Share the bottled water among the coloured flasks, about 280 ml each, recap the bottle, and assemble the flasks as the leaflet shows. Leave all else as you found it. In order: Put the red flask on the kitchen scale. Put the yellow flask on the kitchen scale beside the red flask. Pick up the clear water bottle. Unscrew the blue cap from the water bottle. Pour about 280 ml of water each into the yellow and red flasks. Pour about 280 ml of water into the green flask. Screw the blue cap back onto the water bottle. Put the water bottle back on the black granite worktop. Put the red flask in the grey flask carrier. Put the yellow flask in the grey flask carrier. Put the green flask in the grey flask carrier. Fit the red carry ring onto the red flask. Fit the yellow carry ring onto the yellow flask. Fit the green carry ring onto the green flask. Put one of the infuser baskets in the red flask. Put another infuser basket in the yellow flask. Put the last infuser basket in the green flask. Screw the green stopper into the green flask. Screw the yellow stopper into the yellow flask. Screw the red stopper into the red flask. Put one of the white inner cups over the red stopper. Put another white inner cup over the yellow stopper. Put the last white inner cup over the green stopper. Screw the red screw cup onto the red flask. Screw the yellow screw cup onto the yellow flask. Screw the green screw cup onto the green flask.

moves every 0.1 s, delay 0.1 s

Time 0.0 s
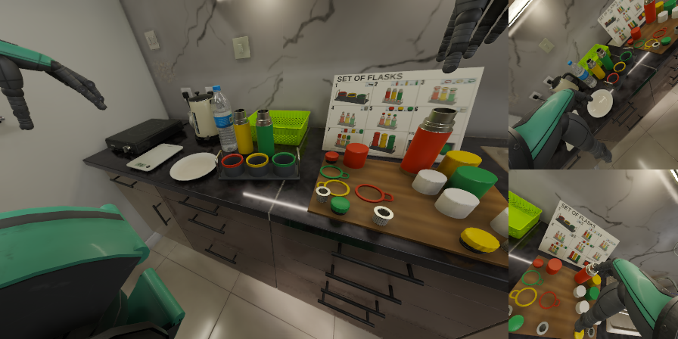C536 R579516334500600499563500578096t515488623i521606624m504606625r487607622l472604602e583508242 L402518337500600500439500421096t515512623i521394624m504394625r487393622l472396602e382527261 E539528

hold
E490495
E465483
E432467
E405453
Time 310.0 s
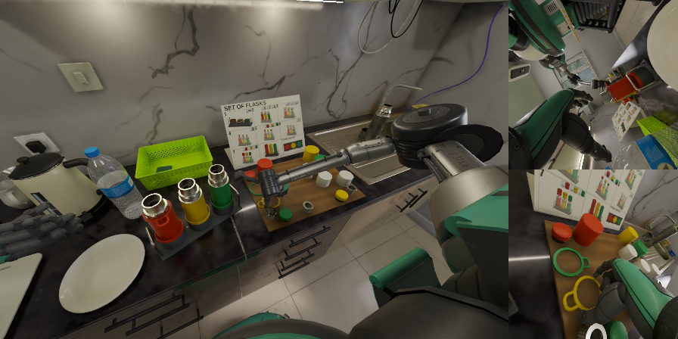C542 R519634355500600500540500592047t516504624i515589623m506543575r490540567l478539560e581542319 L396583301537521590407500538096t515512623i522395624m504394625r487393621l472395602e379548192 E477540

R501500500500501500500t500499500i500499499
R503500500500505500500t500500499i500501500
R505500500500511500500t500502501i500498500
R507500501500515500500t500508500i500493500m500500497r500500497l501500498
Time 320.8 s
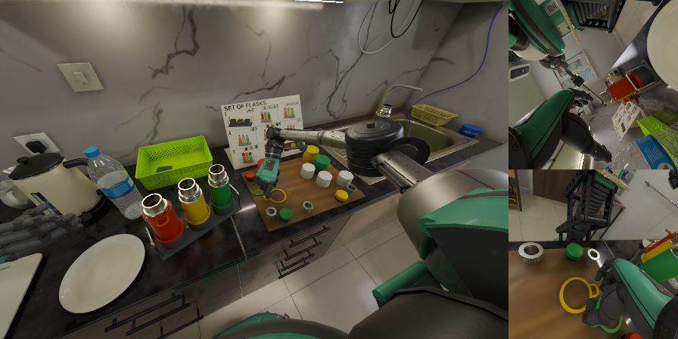C542 R520630362511599496458501409023t516520607i517573608m506543575r490540567l478539560e562551324 L396583301537521590407500538096t515512623i522395624m504394625r487393621l472395602e379548192 E477540

hold
hold
hold
hold
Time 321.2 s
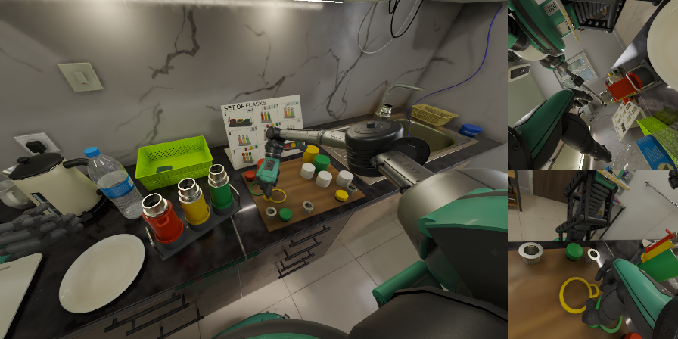C542 R520630362511599496458501409023t516520607i517573608m506543575r490540567l478539560e562551324 L396583301537521590407500538096t515512623i522395624m504394625r487393621l472395602e379548192 E477540

hold
hold
hold
hold
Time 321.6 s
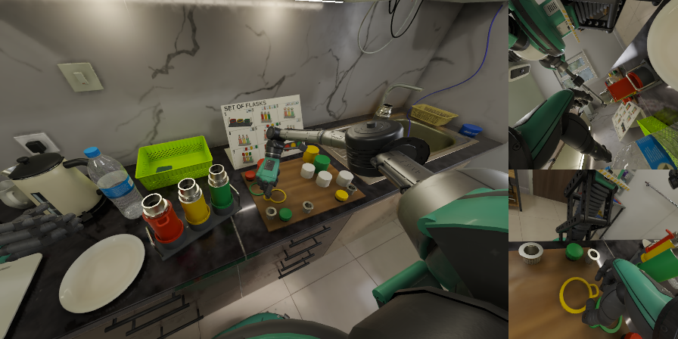C542 R520630362511599496458501409023t516520607i517573608m506543575r490540567l478539560e562551324 L396583301537521590407500538096t515512623i522395624m504394625r487393621l472395602e379548192 E477540

hold
hold
hold
hold
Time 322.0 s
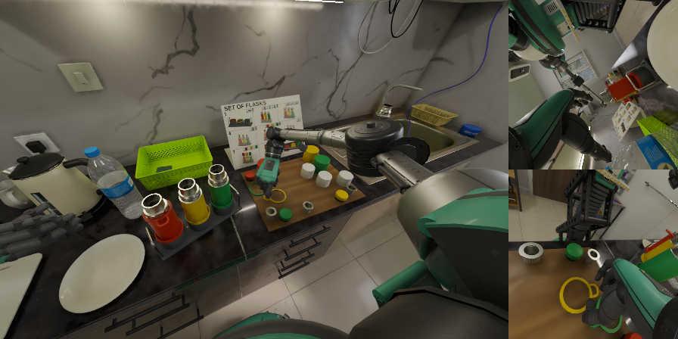C542 R520630362511599496458501409023t516520607i517573608m506543575r490540567l478539560e562551324 L396583301537521590407500538096t515512623i522395624m504394625r487393621l472395602e379548192 E477540

hold
hold
hold
hold
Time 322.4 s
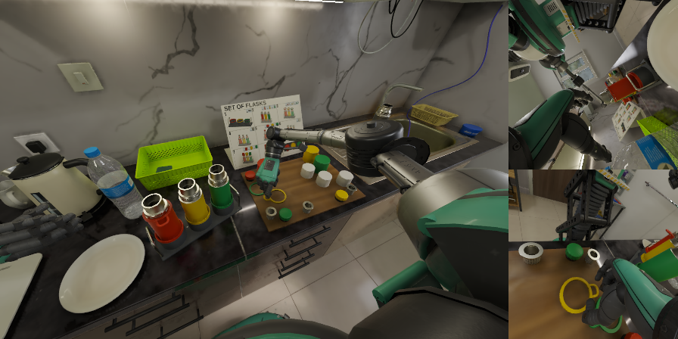C542 R520630362511599496458501409023t516520607i517573608m506543575r490540567l478539560e562551324 L396583301537521590407500538096t515512623i522395624m504394625r487393621l472395602e379548192 E477540

hold
R501499500500499501500
R503498500501497502500t500494502i499506502
R507496499501494503500t499489509i498512510
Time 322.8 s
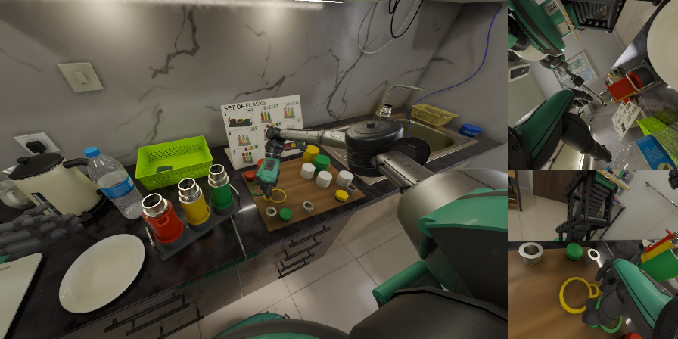C542 R520630362510599496459500409023t516520607i517573608m506543575r490540567l478539560e562551324 L396583301537521590407500538096t515512623i522395624m504394625r487393621l472395602e379548192 E477540

R510494499502491505500t499486515i498516518
R512493499502489506500t500484515i500514514
R511494500502490505500t501486509i501510507e510491499
R509495500501492504500i501507501e507492499
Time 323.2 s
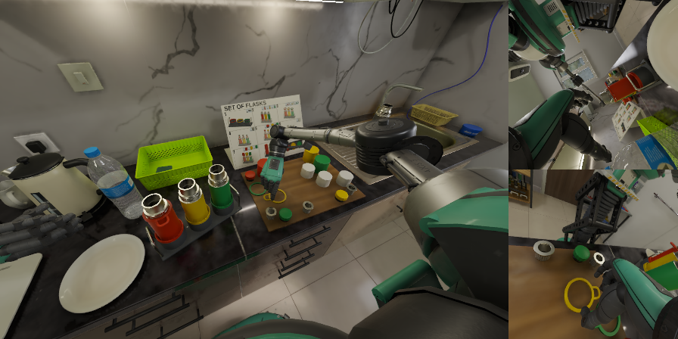C542 R524628361503600500472501404050t515503623i515592625m506543575r490540567l478539560e568548323 L396583301537521590407500538096t515512623i522395624m504394625r487393621l472395602e379548192 E477540

Rt500496501e504497499
R501499500500499501500t500497500 L500500500
Rt499498500
hold
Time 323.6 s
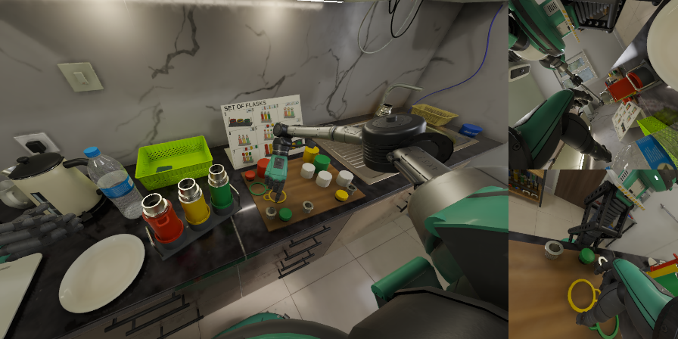C542 R526627361500600500477501403060t516496624i515598625m506543575r490540567l478539560e569547323 L396583301537521590407500538096t515512623i522395624m504394625r487393621l472395602e379548192 E477540

hold
hold
hold
hold
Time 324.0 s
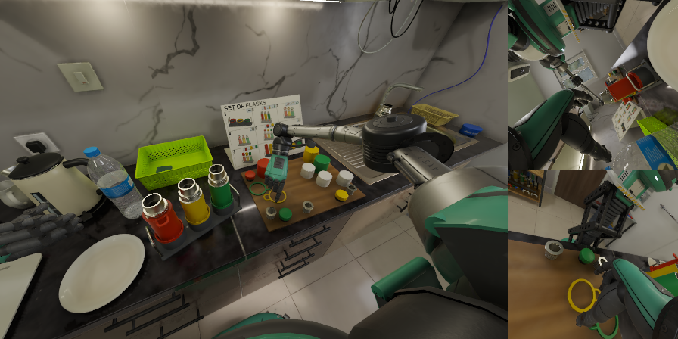C542 R526627362500600500477501403061t515495624i515598625m506543575r490540567l478539560e569547323 L396582301537521590407500538096t515512623i522395624m504394625r487393621l472395602e379548192 E477540

hold
hold
hold
hold
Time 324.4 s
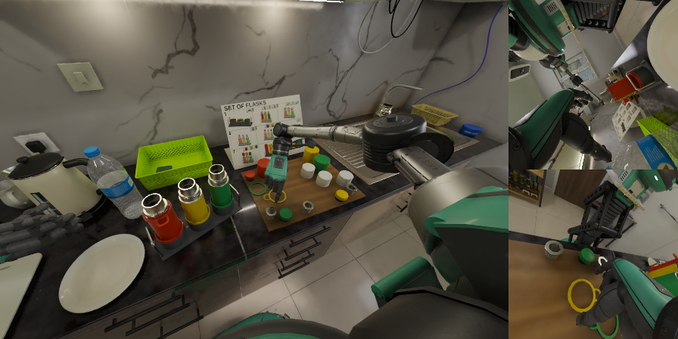C542 R526627362500600500477500403061t515495624i515598625m506543575r490540567l478539560e569547323 L396583301537521590407500538096t515512623i522395624m504394625r487393621l472395602e379548192 E477540

hold
hold
R501506500t500501500i500499500l500500499
R501512500t500506501i500494501m500500499r500500499
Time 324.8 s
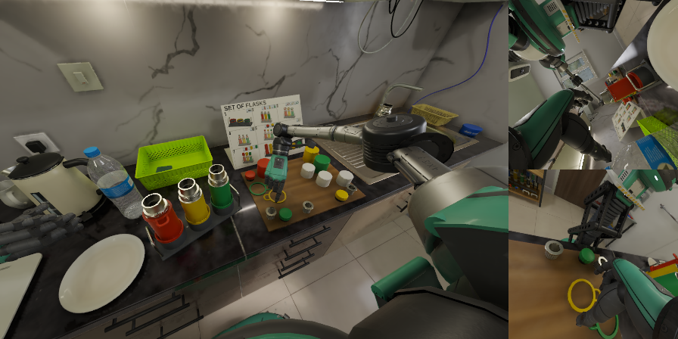C542 R526627362500600500477500403061t515495624i515598625m506543575r490540567l478539560e569548323 L396583301537521590407500538096t515512623i522395624m504394625r487393621l472395602e379548192 E477540

R500515500t500502500i500497500
R499515500t500502500i500498500
R500509500t500506501i500495501m500500498r500500499l501500499
Rt499500500i500499500m500500501r500500501l501500500
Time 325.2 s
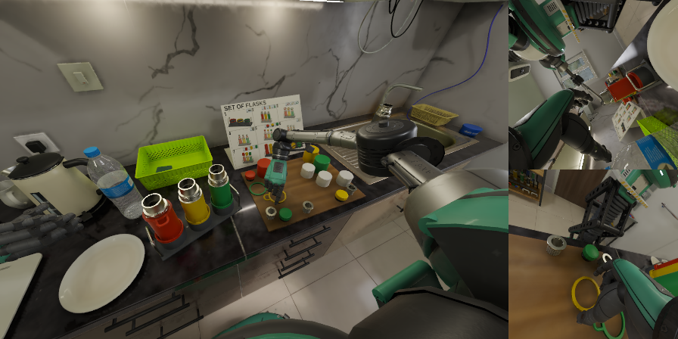C542 R526633362500600500477500403056t515498625i515594626m506543574r490540566l478539559e566551323 L396583301537521590407500538096t515512623i522395624m504394625r487393621l472395602e379548192 E477540

Rt500504500i500495500m500500499r500500499
Rt500507500i500493500m500500497r500500497l500500498
Rt500499499i500503499m500500501r500501500l500500501
R500500500m500500502r500500501l500500501
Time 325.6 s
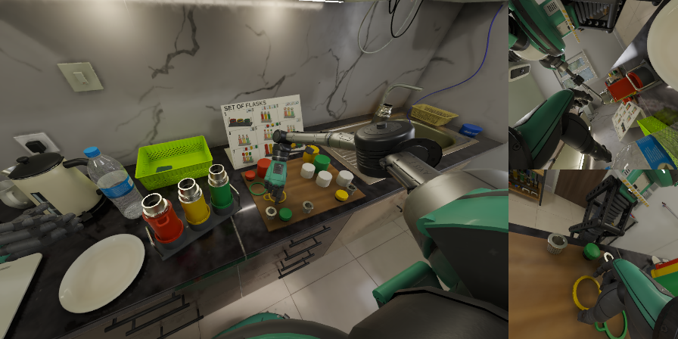C542 R526634362500600500477501403046t515504625i515587626m506544572r490540564l479539558e566551323 L396582301537521590407500538096t515512623i522395624m504394625r487393621l472395602e379548192 E477540

Rt500499499i500500496
R500501500t500504496
Rt500506500i500495501m500500499
Rt500501500i499500500m500500499
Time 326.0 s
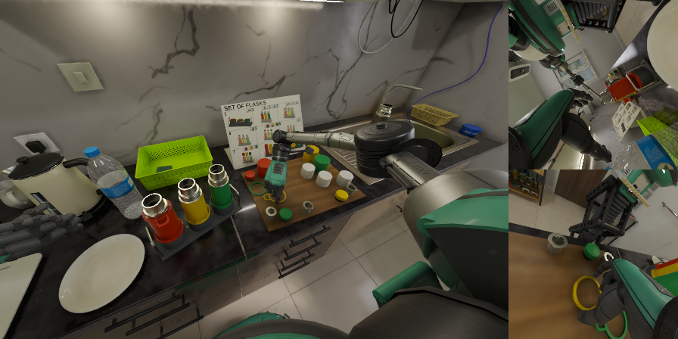C542 R526634362500600500477500403046t515505623i515588623m506544574r490540566l479539560e566551323 L396583301537521590407500538096t515512623i522395624m504394625r487393621l472395602e379548192 E477540

Rt500501500i500499500m501500500
Rt500504500i500495498m500500499r500500499l500500499
R500500500500502500500t500507500i501492499m500500497r500500497l500500497
R501500499500507500500t500507501l501500497
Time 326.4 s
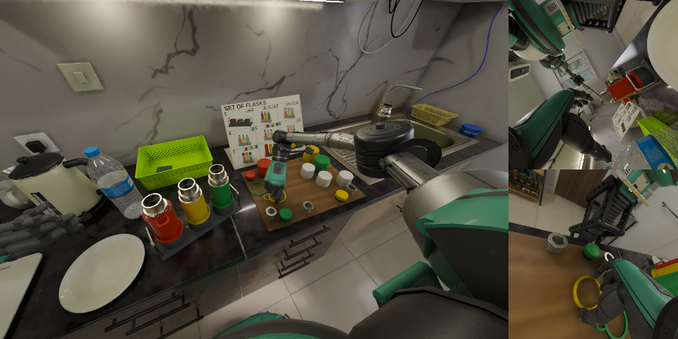C542 R526634362500600500476501403042t515507623i515585623m506544573r490540565l479539559e566551323 L396583301537521590407500538096t515512623i522395624m504394625r487393621l472395602e379548192 E477540

R502500498500513500500t500503501i500497500m500500497r500500497
R503500498500517500500t500504500i500497500m500500497r500500497l501501498
R504500498500519500500t501505500i500496500m500500497l500500498
R503501498500519500500t501506500i500495500m500500497r500500497l500500498
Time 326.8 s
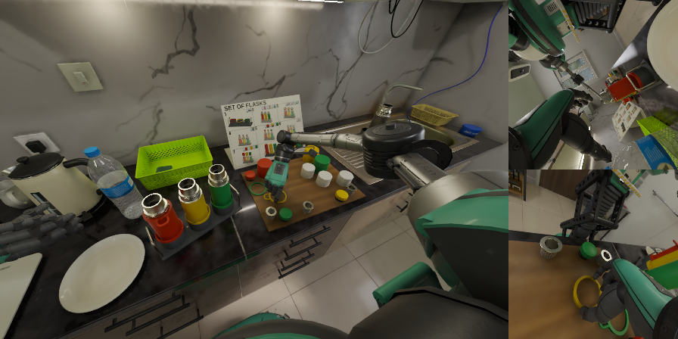C542 R527634361501600501458501409038t514510624i515583623m506544569r490540562l479540556e573551321 L396583301537521590407500538096t515512623i522395624m504394625r487393621l472395602e379548192 E477540

R503501498500519500500t501506500i500494500m500500497r500500497l500500498e519495494
R503501497500519501500m500500497l500501498
R504501497499519501500m500500497r500501498l500501498
R504501498499519500500l500501498
